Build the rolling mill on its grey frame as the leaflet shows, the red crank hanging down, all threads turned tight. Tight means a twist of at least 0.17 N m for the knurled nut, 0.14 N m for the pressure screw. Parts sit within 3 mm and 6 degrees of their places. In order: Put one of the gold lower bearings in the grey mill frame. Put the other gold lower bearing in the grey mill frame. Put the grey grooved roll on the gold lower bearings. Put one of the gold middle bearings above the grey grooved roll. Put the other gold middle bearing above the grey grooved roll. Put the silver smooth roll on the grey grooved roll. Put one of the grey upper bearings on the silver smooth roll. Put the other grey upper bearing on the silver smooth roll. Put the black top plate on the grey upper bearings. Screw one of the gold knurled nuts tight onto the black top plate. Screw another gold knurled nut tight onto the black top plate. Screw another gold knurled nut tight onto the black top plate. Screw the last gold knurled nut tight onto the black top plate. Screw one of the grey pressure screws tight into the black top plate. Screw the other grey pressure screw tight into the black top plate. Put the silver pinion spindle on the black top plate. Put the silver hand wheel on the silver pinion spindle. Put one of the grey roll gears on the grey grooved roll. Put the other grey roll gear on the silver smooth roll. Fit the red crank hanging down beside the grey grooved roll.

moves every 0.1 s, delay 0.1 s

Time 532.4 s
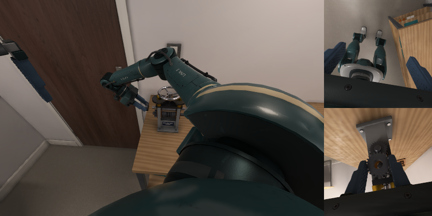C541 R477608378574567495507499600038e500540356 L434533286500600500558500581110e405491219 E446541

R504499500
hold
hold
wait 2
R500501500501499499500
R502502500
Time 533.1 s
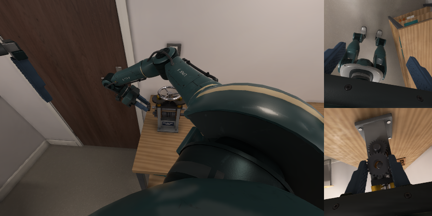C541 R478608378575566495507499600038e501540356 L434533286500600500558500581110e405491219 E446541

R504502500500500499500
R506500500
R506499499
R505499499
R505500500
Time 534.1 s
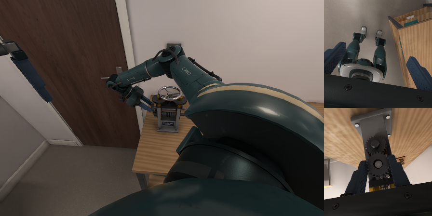C541 R483608378575566495507499600038e506540358 L434533286500600500558500581110e405491219 E446541

R505499500
R505499500
R506499499
R506499499
R505499500
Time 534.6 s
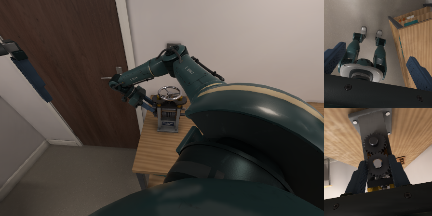C541 R486608377575566496507499600038e509539359 L434533286500600500558500581110e405491219 E446541

R505499500
R505499499
R506499499
R500500500
hold
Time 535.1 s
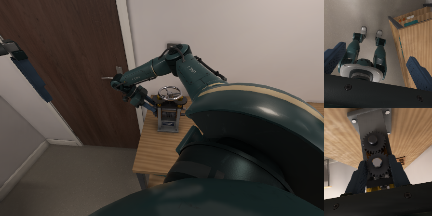C541 R487608377575566496507499600038e511539359 L434533286500600500558500581110e405491219 E446541

hold
hold
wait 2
R500500500500500500510
R500500499500500500508
hold
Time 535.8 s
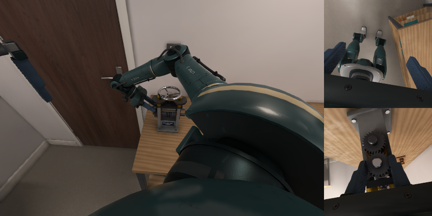C541 R487608377575566496507499600046e510539359 L434533286500600500558500581110e405491219 E446541

R500500500
R499498501
R496496500
R492493500
R488490501
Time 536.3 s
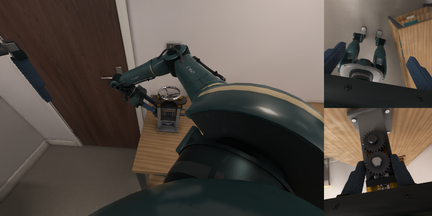C541 R486607377575566496507499600046e509538359 L434533286500600500558500581110e405491219 E446541

R485487501
R484487501
R487489501
R491492500
R495495500
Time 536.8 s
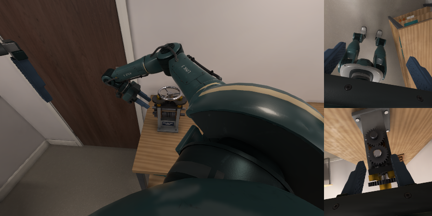C541 R479601378575566496507499600046e503537357 L434533286500600500558500581110e405491219 E446541

R497498500
hold
R500500500
hold
R500499500500500503500
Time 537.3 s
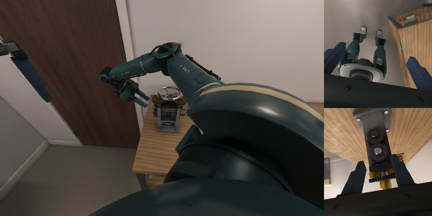C541 R478600378575566496507499600046e503537357 L434533286500600500558500581110e405491219 E446541

R499498500500500507500e511490502
R498496500501500514500
R496494501502500523500
R494492501502500530500
R493489501502500535500
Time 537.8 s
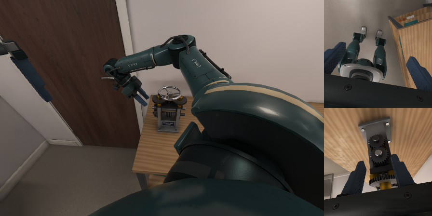C541 R476597378549587497507499600046e519531360 L434533286500600500558500581110e405491219 E446541

R496484501502500535500
R502478499502500530500
R513473497501500523500
R526468496500500514500
R539469494500499507500
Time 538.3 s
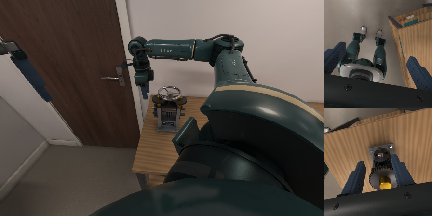C541 R480584377502600500507500600046e551533355 L434533286500600500558500581110e405491219 E446541

R550475492
R558484490499499500497
R563493489499498499497
R565501490
R564507490499499499500
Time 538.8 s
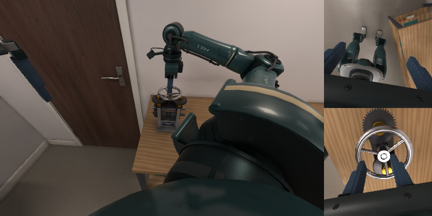C541 R511577372499600501504500600043e576544341 L434533286500600500558500581110e405491219 E446541

R561516490499499499500e539515456
R557525490e538498452
R552534492500499498500e533489452
R548542493500498499500e525493455
R545547493
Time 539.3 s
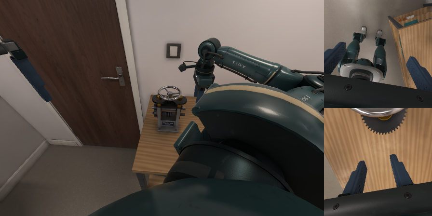C541 R541592367499600500502500600043e595546315 L434534286500600500558500581110e405491219 E446541

R545549493500499499500
R546546493e511504467
R548541492500499500500e508507469
R553533491500499500500e507505468
R558522490501499500500e506495469
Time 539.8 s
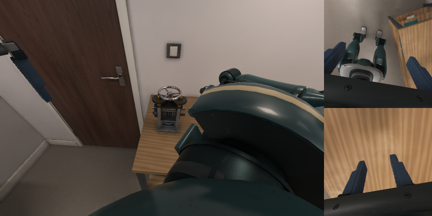C541 R567615363500600499500501600043e601548297 L434533286500600500558500581110e405491219 E446541

R561512489500498500500e505476477
R563505489e502460485
R565501490501499499500e500458492
R565499490501498499500e497462500
R565499490e496471506
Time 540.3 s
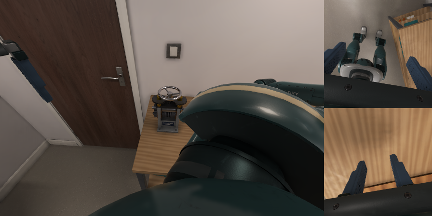C541 R602619357500600500497500600043e602530290 L434533286500600500558500581110e405491219 E446541

R566499490500498500500e497485507
R562500490
R556500491500498499500
R544500492
R530500494
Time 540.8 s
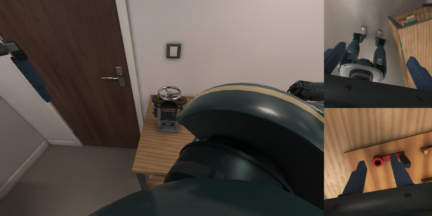C541 R633618352500600500494500600043e601531292 L434533286500600500558500581110e405491219 E446541

R517501497
hold
R501500500
hold
hold
R500502500
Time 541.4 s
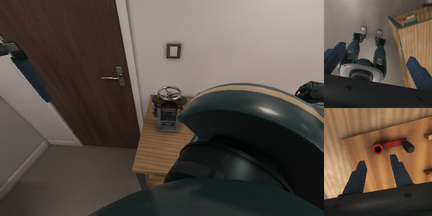C541 R638619351500600500494500600043e602533293 L434533286500600500558500581110e405491219 E446541

R500505500
R501509501501499500500
R502513500
R501518500
R501522500
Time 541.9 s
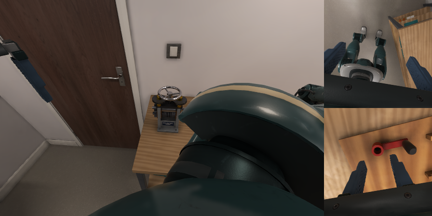C541 R638623351500600500493500600043e602537294 L434533286500600500558500581110e405491219 E446541

R501523500
R500523500
R500520500
R500516500
R500511500
